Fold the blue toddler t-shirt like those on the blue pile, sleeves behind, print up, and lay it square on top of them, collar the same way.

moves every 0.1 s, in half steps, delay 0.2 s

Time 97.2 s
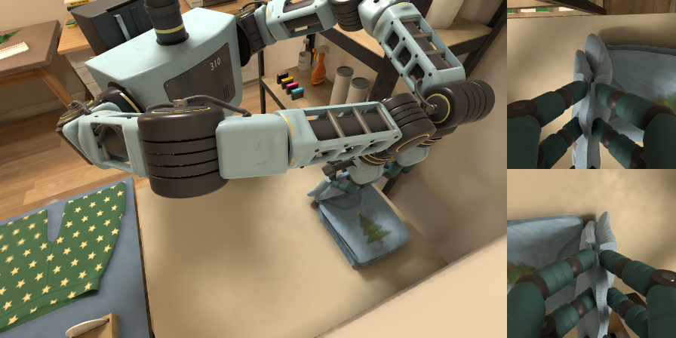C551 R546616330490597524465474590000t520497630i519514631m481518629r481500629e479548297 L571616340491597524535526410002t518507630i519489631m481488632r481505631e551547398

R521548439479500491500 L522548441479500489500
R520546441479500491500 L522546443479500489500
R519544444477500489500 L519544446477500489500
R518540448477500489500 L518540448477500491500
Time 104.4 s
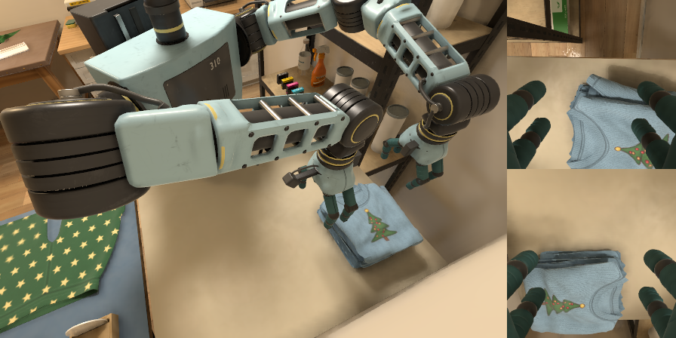C551 R530610315500600500463500593087t519448631i519551631m481552631r481449631e462536286 L585618340507598518538513409075t519546631i519454631m481454631r481545631e554549401

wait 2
L505510503501502496500t500489500i500512500m500512500r500489500
L514520505500504492500
L520528505499504488500t500489500i500512500m500512500r500489500
L522530507498504486500t500488500i500512500m500512500r500488500
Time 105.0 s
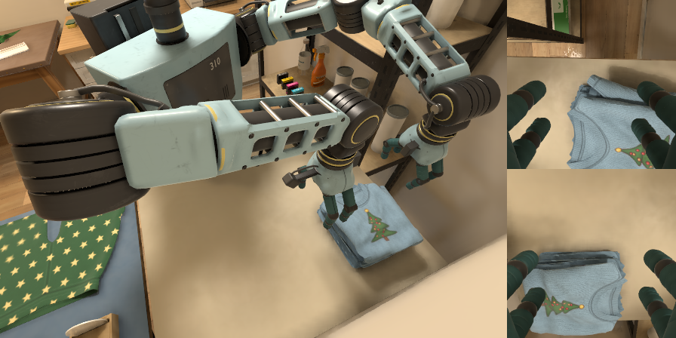C551 R530610315500600500463500593087t519448631i519551631m481552631r481449631e462536286 L585618340508598518538514409072t519544631i519456631m481456631r481544631e554549401

L522530507498504486500t500488500i500512500m500512500r500488500
L522530507498504486500t500488500i500512500m500512500r500488500e509522504
L522532507500504485500t500496499i500506499m500506499r500494499e507524504
L522534507500504485500t500486496i500520494m500520494r500480494
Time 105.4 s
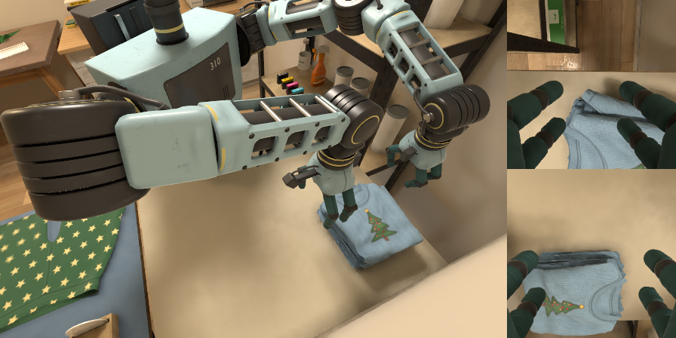C551 R530610315500600500463500593087t519448631i519551631m481552631r481449631e462536286 L589623341515597517537511408042t519528631i519471631m481471631r481530631e554550401

L522532507498504486500t500496499i500506499m500506499r500494499
L522532507498504486500t500486496i500520493m500520493r500480493
L522532507498504486500t500504502i500495502m500495502r500505502e506522500
L520530507500504485500t500504502e507528504
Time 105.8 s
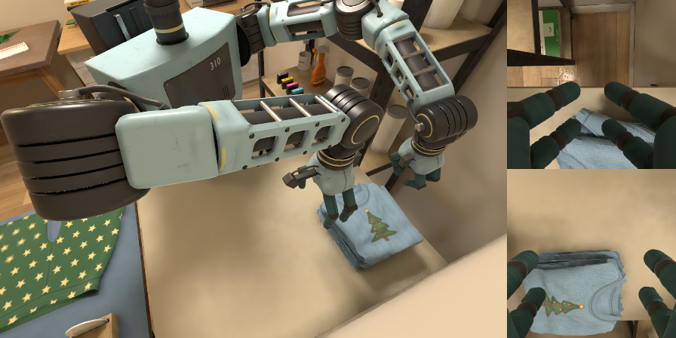C551 R530610315500600500463500593087t519448631i519551631m481552631r481449631e462536286 L593628342522596517536508407014t519516629i519486629m481485629r481515629e555553402

L514522505
Li500494502m500494502
hold
L499500502500500498500
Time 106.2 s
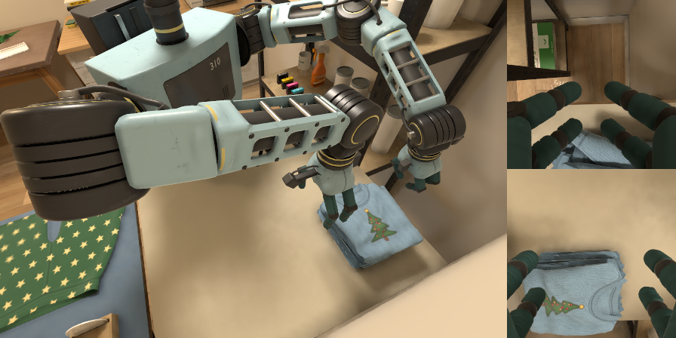C551 R530610315500600500463500593087t519448631i519551631m481552631r481449631e462536286 L596633343529594516534506406020t519519631i519483630m481483630r481517630e556557403

hold
hold
L498516500
L498532500
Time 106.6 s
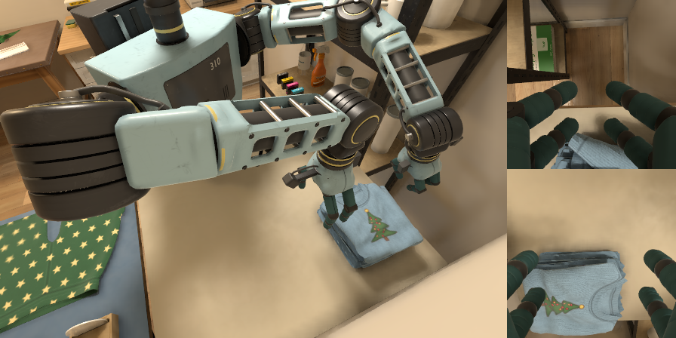C551 R530610315500600500463500593087t519448631i519551631m481552631r481449631e462536286 L597634343530594516534505406023t519519631i519481631m481480631r481519631e557557403

L498546500
L496550499
L494548500
L491542498
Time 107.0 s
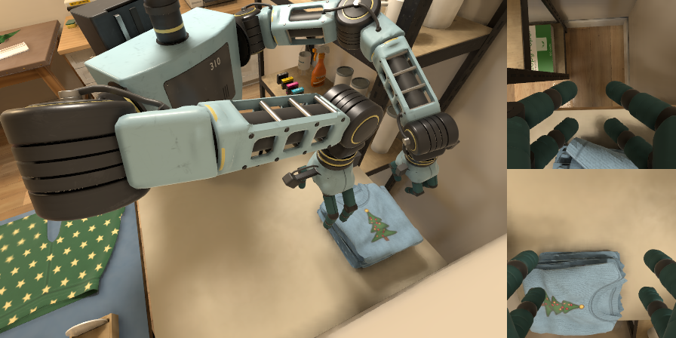C551 R530610315500600500463500593087t519448631i519551631m481552631r481449631e462536286 L597638343531594516534505406023t519519631i519481631m481480631r481519631e557559402

L486530495
L482518494
L478508493
L475502492
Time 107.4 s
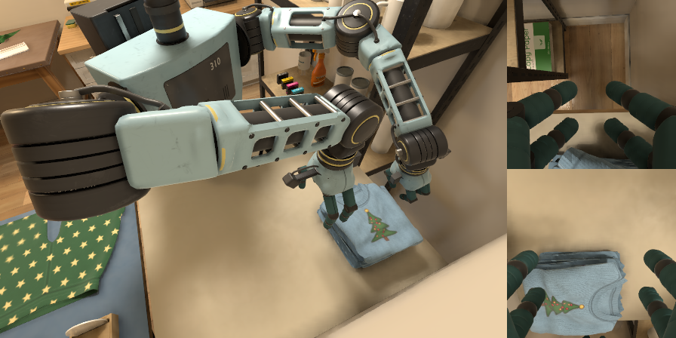C551 R530610315500600500463500593087t519448631i519551631m481552631r481449631e462536286 L596645343530594516534505406023t519519631i519481631m481480631r481519631e557563401

L477498491
L477494491
L479492491
L480490493
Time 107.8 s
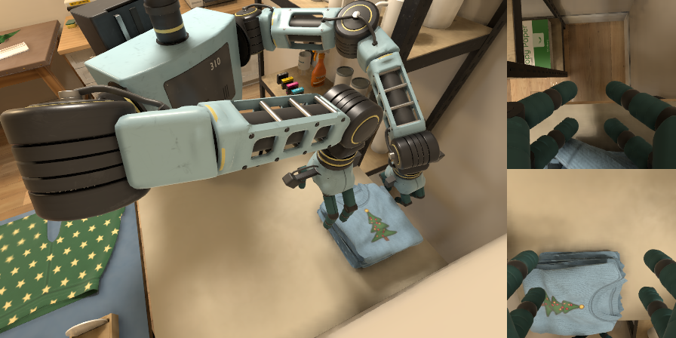C551 R530610315500600500463500593087t519448631i519551631m481552631r481449631e462536286 L593646341531594516534505406023t519519631i519481631m481480631r481519631e556563400

hold
L491494498
hold
hold
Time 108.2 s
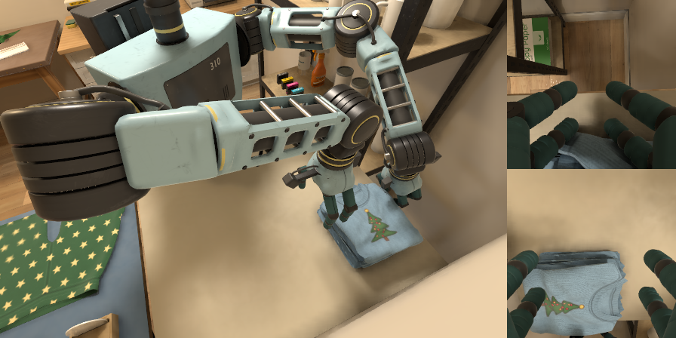C551 R530610315500600500463500593087t519448631i519551631m481552631r481449631e462536286 L590645340531594516534505406023t519519631i519481631m481480631r481519631e556562399

hold
L492498500
L488496501
L485492500
L487490499
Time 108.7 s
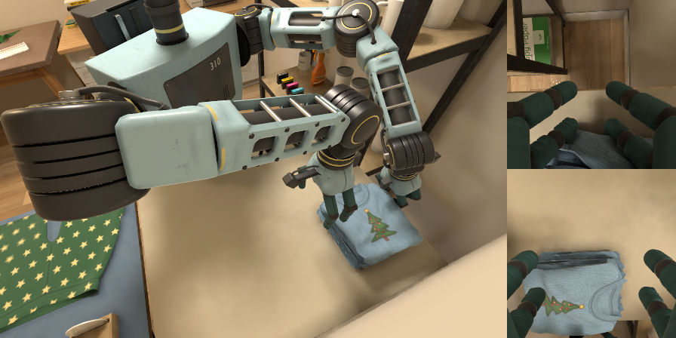C551 R530610315500600500463500593087t519448631i519551631m481552631r481449631e462536286 L589645340531594516534505406023t519519631i519481631m481480631r481519631e556562399

L489488497
L489488497
L489488497
L487488497
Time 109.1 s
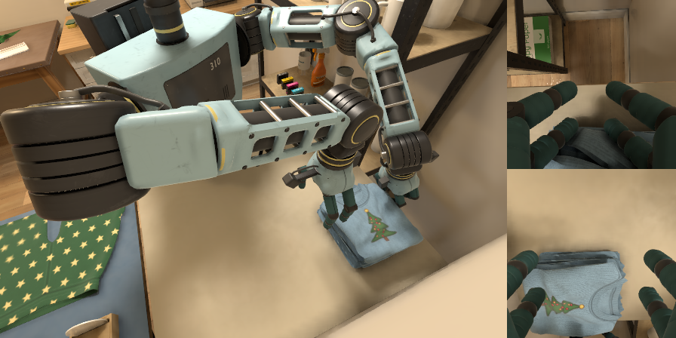C551 R530610315500600500463500593087t519448631i519551631m481552631r481449631e462536286 L588643339531594516534505406023t519519631i519481631m481480631r481519631e556561399

L486488495
L486490495
hold
hold
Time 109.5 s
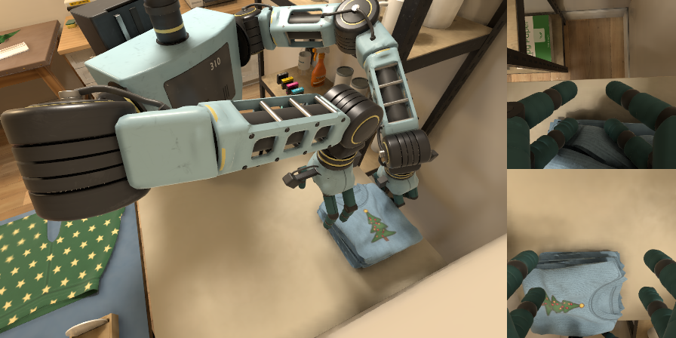C551 R530610315500600500463500593087t519448631i519551631m481552631r481449631e462536286 L586642338531594516534505406023t519519631i519481631m481480631r481519631e555560399

hold
hold
L500494502
L505490505
L510486508
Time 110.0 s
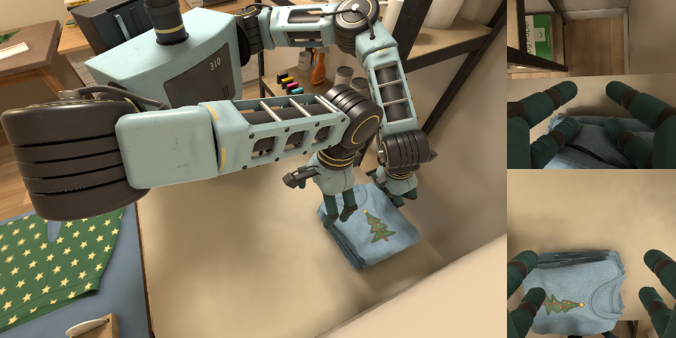C551 R530610315500600500463500593087t519448631i519551631m481552631r481449631e462536286 L585641338531594516534505406023t519519631i519481631m481480631r481519631e555560399

L515482511
L522480513
L526478514
L529476515
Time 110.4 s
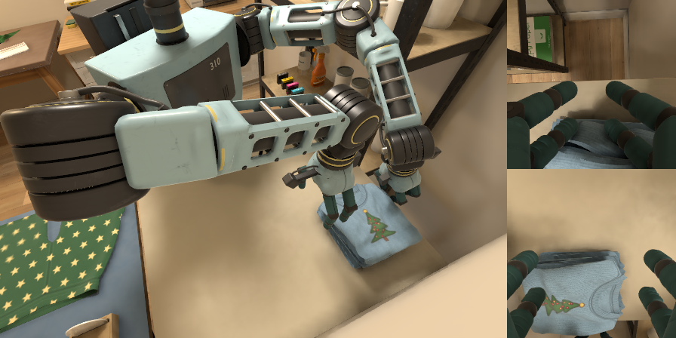C551 R530610315500600500463500593087t519448631i519551631m481552631r481449631e462536286 L587639339531594516534505406023t519519631i519481631m481480631r481519631e556559400

L529476515
L527476516
L524480514
L517486510
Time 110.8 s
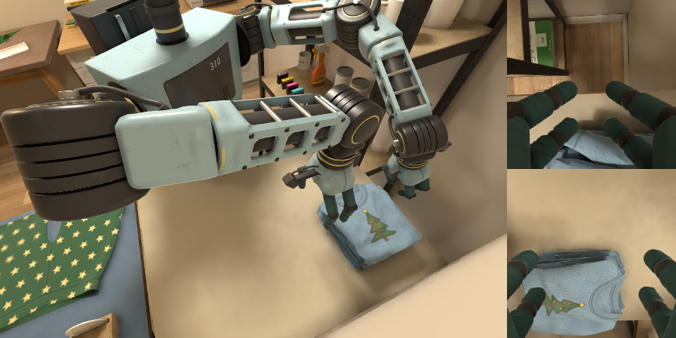C551 R530610315500600500463500593087t519448631i519551631m481552631r481449631e462536286 L592636341530594516534505406023t519519631i519481631m481480631r481519631e556558402

hold
hold
hold
hold
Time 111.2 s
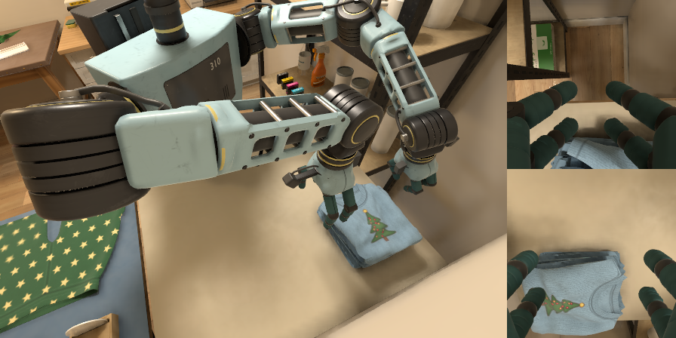C551 R530610315500600500463500593087t519448631i519551631m481552631r481449631e462536286 L595634343530594516534505406023t519519631i519481631m481480631r481519631e557557403

R518516508t500512500i500489500m500488500r500511500 L499504504498500509500t500496500i500504500m500505500r500496500
R539534515 L501510506497500519500
R559552522t500512500i500489500m500488500r500511500 L502522510495498528500t500498500i500502500m500502500r500498500
R570562523t500512500i500489500m500488500r500511500 L501532510495498530500t500493498i500511497m500510497r500490497
R572568523t500510500i500488500m500489500r500511500 L496538509495498530500t500499500i500501500m500501500r500500501
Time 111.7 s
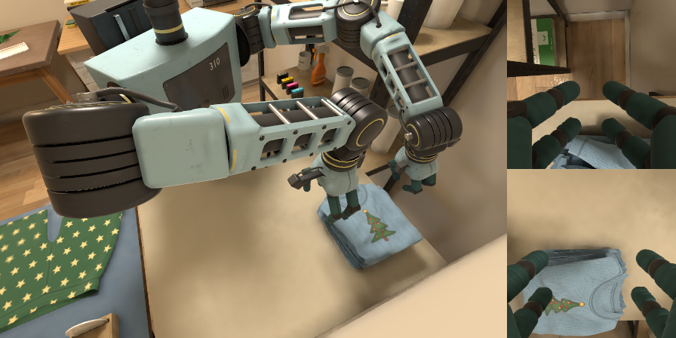C551 R534613317500600500463500593069t519458631i519543631m481543631r481457632e464538287 L595635343525596516534506406017t519516631i519483631m481484631r481517631e557558404

R569570519t500505500m500495500r500505500 L494538508496498526500t500493498i500510497m500510497r500491497
R558568516t500503500i500495500m500495500r500505500 L492536508495500522500t500502501i500497501m500497501r500503501
R546566511t500503499i500496499m500495499r500505499 L491534506496500516500r500502501
R533560506t500510498i500487497m500485497r500515497 L491528504497500511500
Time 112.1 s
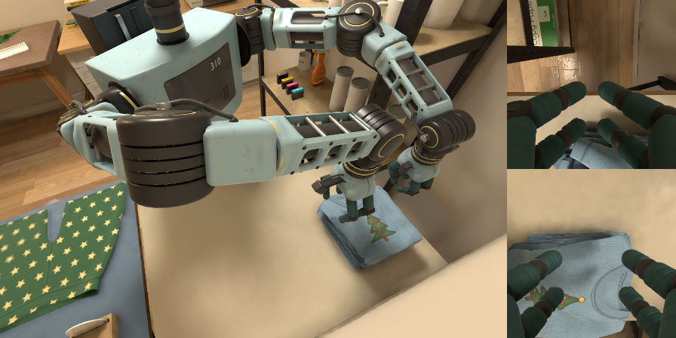C551 R545624320499600500463499593048t519468631i519532631m481533631r481466632e475546294 L594641344509599514534510406006t519512630i519489629m481489630r481512630e558564403

R520552505t500503500i500494499m500495499r500505499 L492520500i500497501
R509542504t500498500i500501500m500502500r500499500 L491512498
R502534501t500495501i500506501m500506501 L491506498
R498526500m500505501
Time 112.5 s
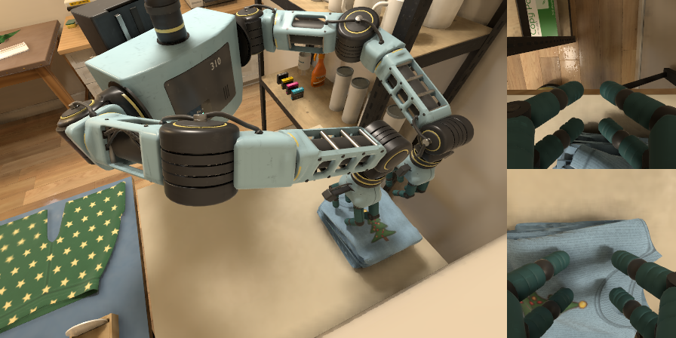C551 R551633321499600500463499593034t519474630i519524630m481524630r481475630e481554298 L594645345503599512533510406013t519515631i519486631m481485631r481514631e558568403

R498520500 L494500500
R498516500
R498512499
L496498499
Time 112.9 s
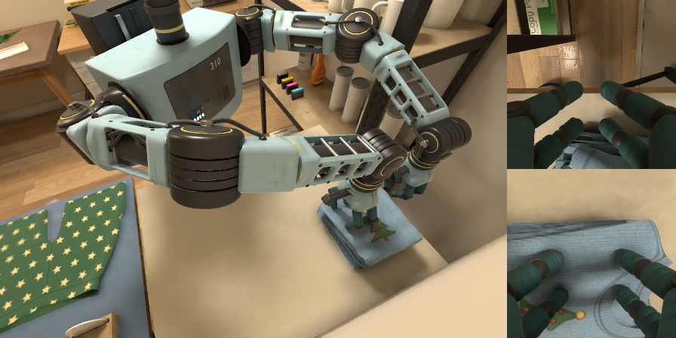C551 R551638321500600500463500593043t519470631i519529631m481530631r481471631e482556299 L593646344503599512533510406013t519515631i519485631m481485631r481515631e558568403

Rr500499500
hold
hold
Ri500501501r500498501
hold
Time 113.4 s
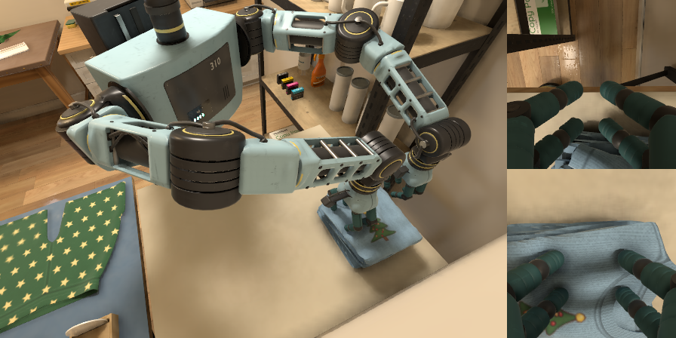C551 R551639321500600500463500593044t519470631i519530631m481530631r481470631e482557299 L593646344503599512533510406013t519515631i519485631m481485631r481515631e558568403

L496498501
L489496497
Ri500501500 L482494494
Rt500500501r500498500 L477492491
L475490490
L475490490
L477488489
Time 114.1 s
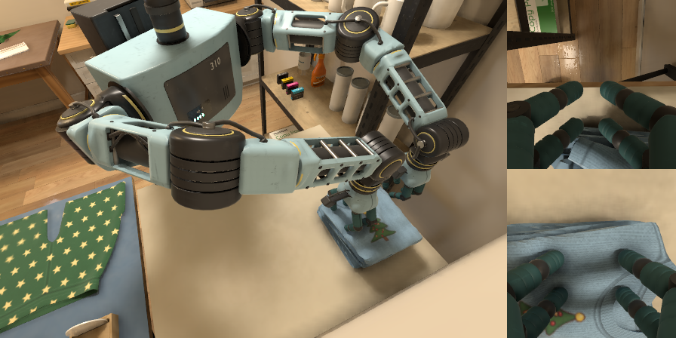C551 R551639321500600500463500593044t519470631i519530631m481530631r481470631e482557299 L591645343503599512533510406013t519515631i519485631m481485631r481515631e558567403

L477488491
L479486491
L480486493
Rt499499499 L480488493
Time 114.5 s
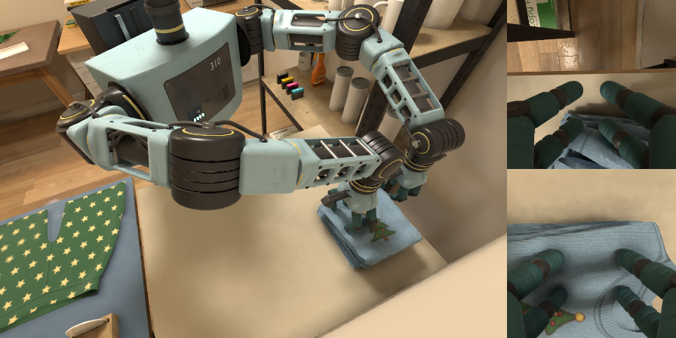C551 R551639321500600500463500593044t519470632i519530631m481530631r481470631e482557299 L587644342503599512533510406013t519515631i519485631m481485631r481515631e558566403

L480490493
L482492492
L480492493
Ri500501499 L482492492
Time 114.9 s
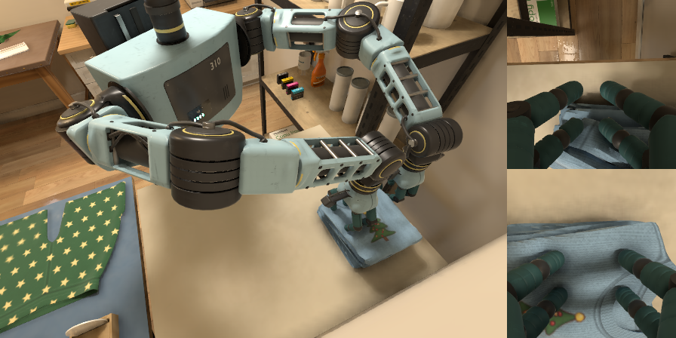C551 R551639321500600500463500593044t518470631i519530631m481530631r481470631e482557299 L585642340503599512533510406013t519515631i519485631m481485631r481515631e558565403

Rt501500500 L484494494
Lr500501500
Ri500501500 Lm500500501
Ri500500501
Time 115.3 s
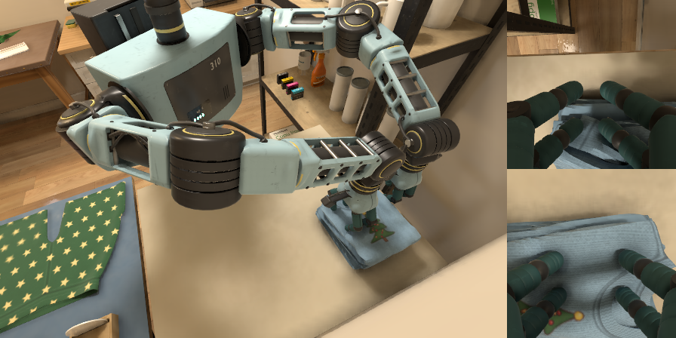C551 R551639321500600500463500593045t518469631i519530631m481530631r481469631e482557299 L582641339503599512533510406013t519515631i519485631m481485631r481514631e558564403

Lr500502501
Rr500500499
Rr500501500
L498496500
L500492500r500503501
L503488503m500500499
L507486504
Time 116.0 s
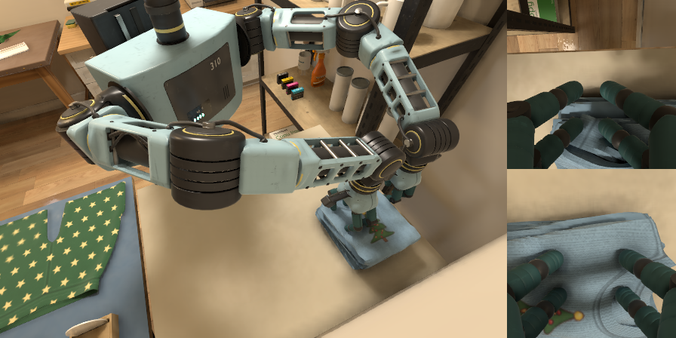C551 R551639321500600500463500593045t519469631i519530631m481530631r481469631e482557299 L582641339503599512533510406013t519515631i519485631m481485632r481514631e558564403

R496498501 L513482509501500498500r500499500
R498494500 L517480510501500496500
R498488500 L522476513502500493500e498484499
R498482500 L522474513
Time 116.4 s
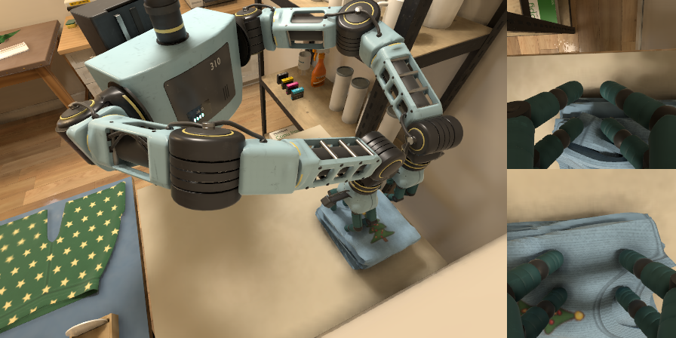C551 R551639321500600500463500593045t519469631i519531631m481530631r481470631e482557299 L583639340503599512533510406013t519515631i519485631m481485631r481516632e558563403

R496484501 L515478509
L507486504501500498500
hold
hold
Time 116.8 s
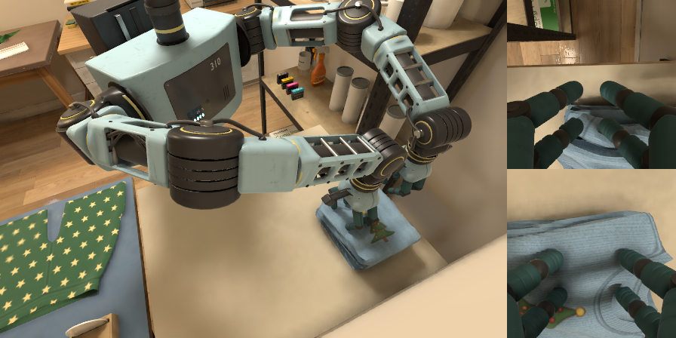C551 R551637321500600500463500593045t519469631i519531631m481530631r481470631e482556299 L586636341506599513533510406013t519515631i519485631m481485631r481515632e558561404

hold
hold
R489478497t500488500i500512500m500513500r500488500 L500480502501500498500t500512500i500488500m500488500r500512499
R479456491t500476500i500524500m500525500r500476500 L504462501505500497500t500524500i500476500m500476500r500523499
R465434484t500467500i500534500m500535500r500465500 L503442497505500495500t500534500i500466500m500466500r500534500
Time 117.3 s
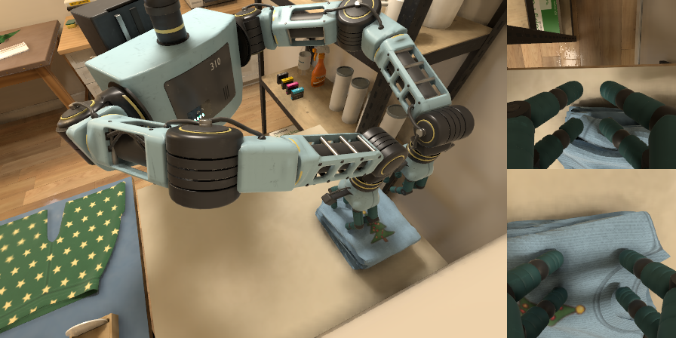C551 R551636321500600500463500593045t519469631i519531631m481530631r481470631e482556298 L587635341506599513533511406014t519515631i519485631m481485631r481515632e557560404

R451422479t500475500i500527499 L499434494t500538500i500461500m500461500r500539500
R440416474r500483499 L491432490503500497500i500468500m500469500r500531500
R432414470m500506499 L487434489506498499500t500518499i500479499m500479499r500521499
R432420470e437444463 L485442489504494499500
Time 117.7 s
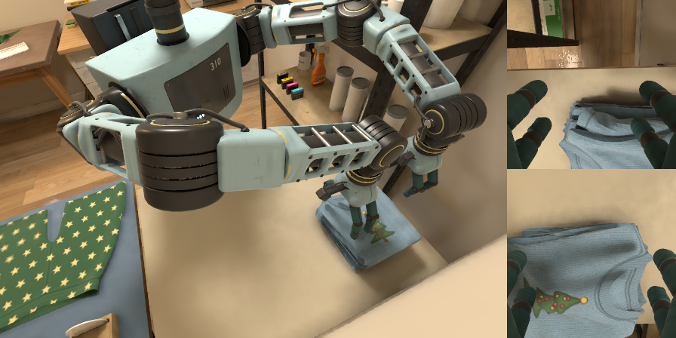C551 R546626319500600500463500593110t519436631i519562632m481563632r481437632e477550295 L588626341508598515533512407088t519554632i519449632m481449632r481551633e557557403

R437430473 L485452491502490500500
R454452483 L488468495
hold
R489488497
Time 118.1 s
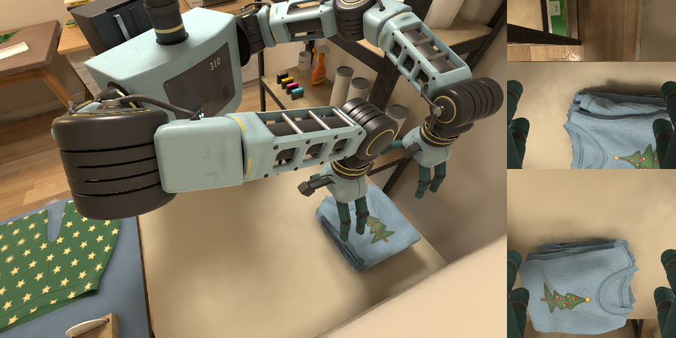C551 R536614314501600500463500593112t519434631i519566631m481566631r481434631e467540288 L586618339508598517537513408112t519566631i519435631m481434631r481566631e555553401

hold
hold
hold
R474488496 L474484496499500504500
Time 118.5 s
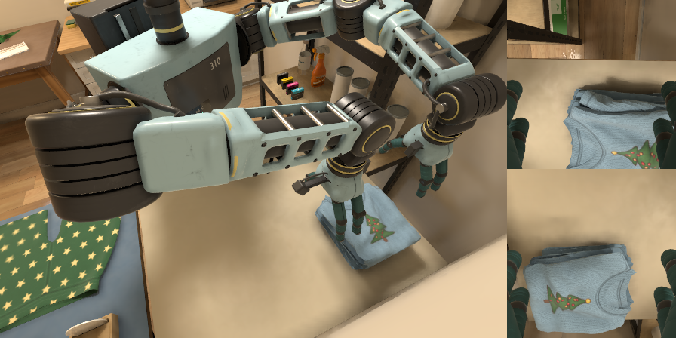C551 R534612313500600500463500593112t519434631i519566631m481566631r481434631e464538287 L586616339508598518538513408112t519566631i519435631m481434631r481566631e555552401

R451478494 L454470489498500507500
R432468491 L434458484498500509500
R423466489 L427452482498500509500
R423464489 L425450482496500509500
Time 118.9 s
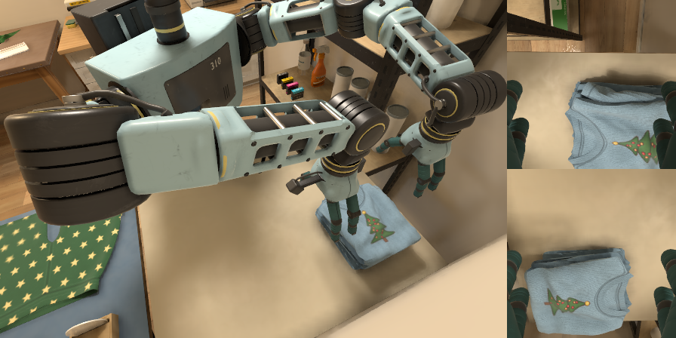C551 R530610313500600500463500593112t519434631i519566631m481566631r481434631e462537285 L582614338506598517537513408112t519566631i519435631m481434631r481566631e554551401

R423466489 L425452482496500509500
R422470493 L423460489494500508500
R418474496 L417468492493500506500
R417478499 L415474497493500504500
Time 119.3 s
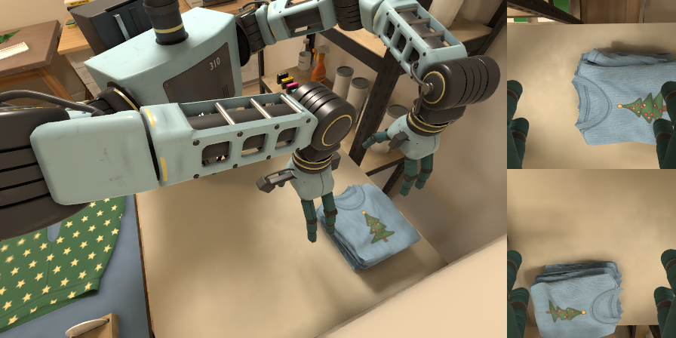C551 R518605311501600500463500593112t519434631i519566631m481566631r481434631e451534281 L570606335502599515537513408112t519566631i519435631m481434631r481566631e553548402

R416480501 L413476500492500502500
R416482501 L414478501492500500500
R418482501 L414478501490500501500
R418480502 L413478500490500502500e490474509
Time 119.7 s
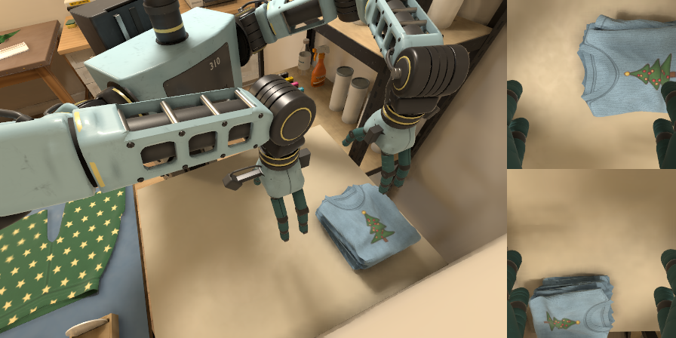C551 R505602310501600500463500593112t519434631i519566631m481566631r481434631e439532277 L557602334501599511536510407112t519566631i519435631m481434631r481566631e553544404

R418480502e425506490 L413478500492500502500e489474505
R418480502 L413478500492500502500
R416482501 L411478500492500502500
R418482501 L414478501490500501500
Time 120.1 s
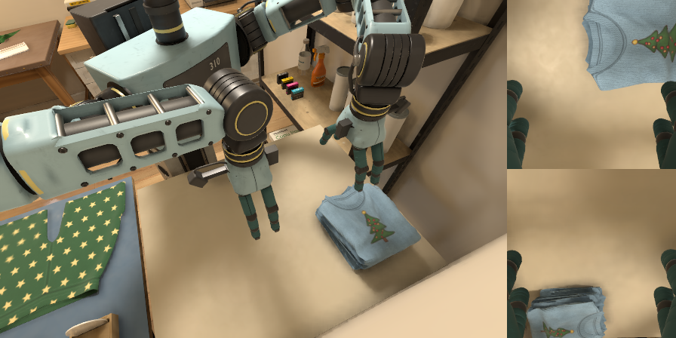C551 R493599310501600500463500593112t519434631i519566631m481566631r481434631e427533275 L543599333501600506537505407112t519566631i519435631m481434631r481566631e552540406

R420484502 L418480502
R443488502 L438484501494500501500
R468492502
hold
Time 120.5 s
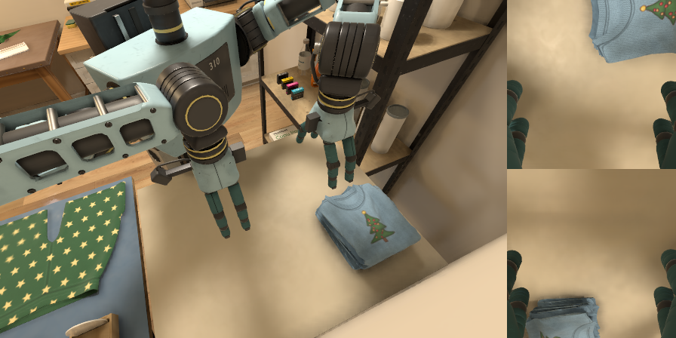C551 R480596310501600500463500593112t519434631i519566631m481566631r481434631e414537273 L530596333501600501536501407112t519566631i519435631m481434631r481566631e550536407

R497498503
hold
hold
hold
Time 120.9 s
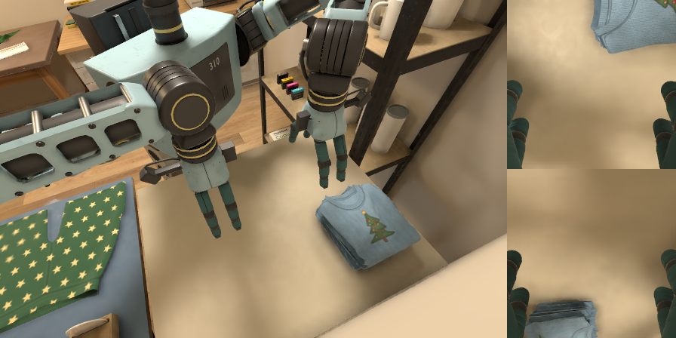C551 R477595310500600500463500593112t519434631i519566631m481566631r481434631e411538273 L527595333500600500537500407112t519566631i519435631m481434631r481566631e549536406

hold
L501500504
R501500504
hold
L499500504
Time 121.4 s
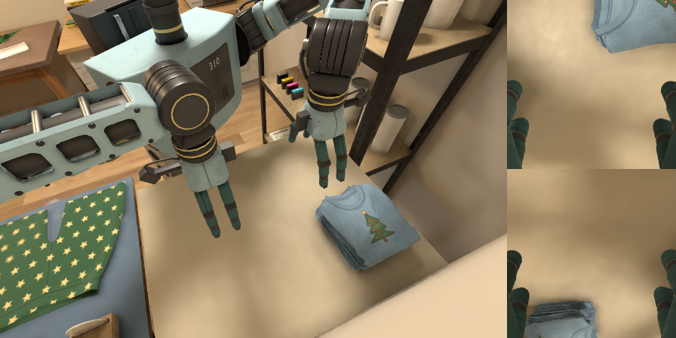C551 R477595310500600500463500593112t519434631i519566631m481566631r481434631e411538273 L527595333500600500537500407112t519566631i519435631m481434631r481566631e549536406

hold
hold
hold
hold
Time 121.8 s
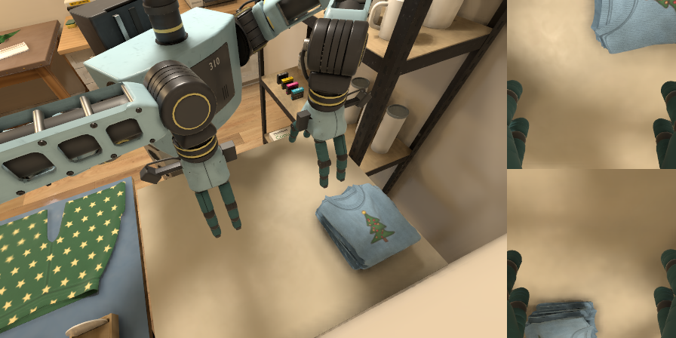C551 R477595310500600500463500593112t519434631i519566631m481566631r481434631e411538273 L527595333500600500537500407112t519566631i519435631m481434631r481566631e549536406

hold
hold
hold
hold
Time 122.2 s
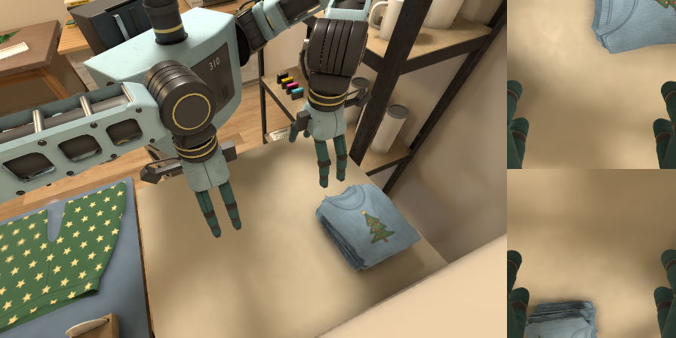C551 R477595310500600500463500593112t519434631i519566631m481566631r481434631e411538273 L527595333500600500537500407112t519566631i519435631m481434631r481566631e549536406

hold
hold
hold
hold
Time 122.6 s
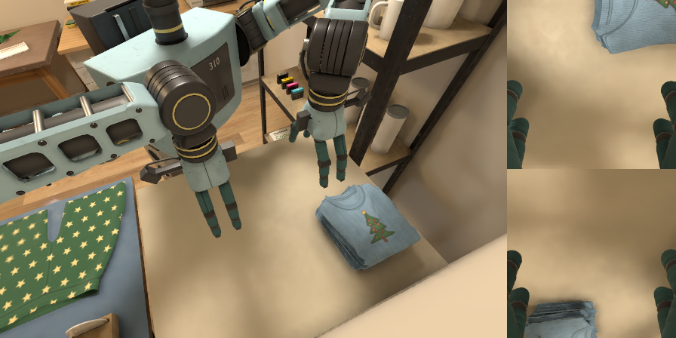C551 R477595310500600500463500593112t519434631i519566631m481566631r481434631e411538273 L527595333500600500537500407112t519566631i519435631m481434631r481566631e549536406

done
